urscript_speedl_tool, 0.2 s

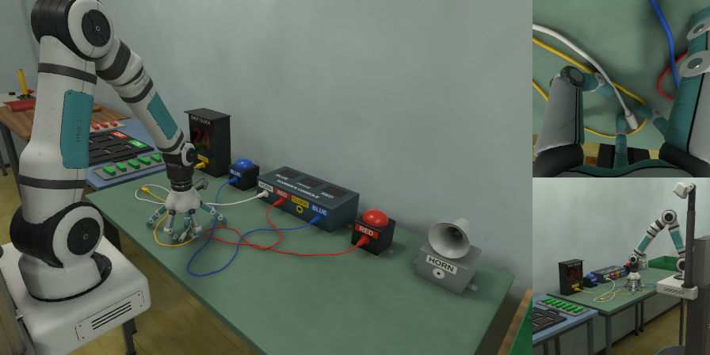R -229 582 892, 0 100 0, 10 0 -99, 44, tips 0 -30 132, 112 -37 129, 18 24 132, -18 24 133, -113 -36 129. Base. Camera 582, 1 41 91, 100 -2 0

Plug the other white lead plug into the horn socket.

speedl(in_tool([0.000, 0.000, 0.002, 0.00, 0.00, 0.00]), a=5)
rq_move(188)
set_thumb([0.000, 0.000, 0.000])
set_index([0.000, 0.000, 0.000])
set_middle([-0.010, -0.009, 0.000])
set_ring([0.010, -0.015, -0.001])
set_little([0.000, 0.000, 0.000])
set_base([0.000, 0.000, 0.00])
